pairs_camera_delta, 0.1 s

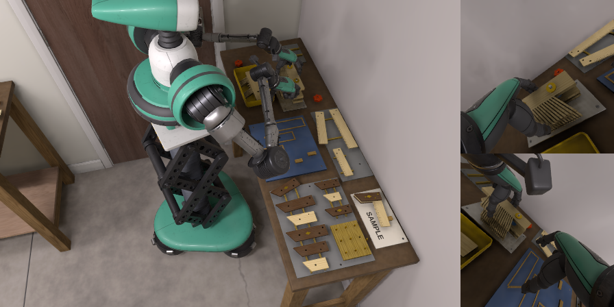R 208 -222 1432, 5 57 82, 92 -36 19, 95, tips 15 -8 124, 24 101 126, 6 102 125, -10 40 66, -21 39 59. L 252 -349 1571, 6 60 80, -98 20 -8, 82, tips 15 0 124, 24 -97 125, 6 -98 125, -10 -43 56, -22 -42 51. Base. Camera 2033, -4 -59 -81

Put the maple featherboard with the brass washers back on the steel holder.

R: position x=+0 y=+0 z=+0 grip=+1 thumb thumb_x=+0 thumb_y=-1 thumb_z=+0 index index_x=+0 index_y=+0 index_z=+0 middle middle_x=+0 middle_y=+0 middle_z=+0 ring ring_x=+0 ring_y=+1 ring_z=+0 little little_x=+0 little_y=+0 little_z=+0 | L: position x=+0 y=+0 z=-1 rotation rx=+0.1 ry=+0.0 rz=+0.0 grip=-15 thumb thumb_x=+1 thumb_y=-33 thumb_z=-2 index index_x=-1 index_y=+18 index_z=+2 middle middle_x=+0 middle_y=+15 middle_z=-1 ring ring_x=+0 ring_y=+1 ring_z=-1 little little_x=+1 little_y=+1 little_z=+1 | base forward=+0 left=+0 turn_left=+0.0
